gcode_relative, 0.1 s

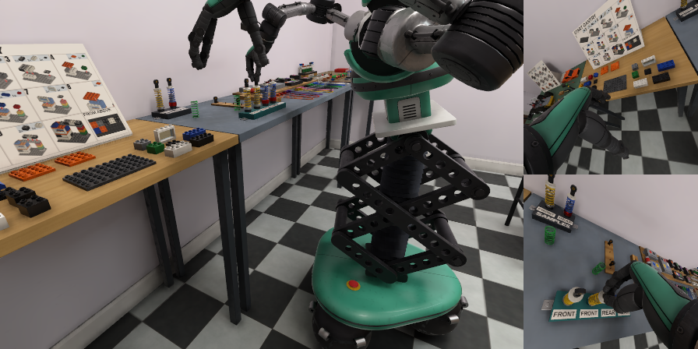R 503 -108 934, -1 1 -100, 79 -61 -1, 3, tips 13 38 125, 23 53 125, 7 58 126, -10 43 56, -22 42 50. L 361 432 1021, -1 -1 -100, -98 -19 1, 96, tips 15 12 123, 21 -106 124, 4 -106 125, -13 -107 122, -28 -104 102. Base. Camera 139 951 1042, 29 -87 -41, -95 -30 -3

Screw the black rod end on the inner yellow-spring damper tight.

T1 G91 G1 X0.0 Y0.0 Z0.0 A0.0 B0.0 C0.0 S0.0
T1 M100 (thumb) 1.1 -0.1 -0.7
T1 M100 (middle) 0.1 -1.0 -0.6
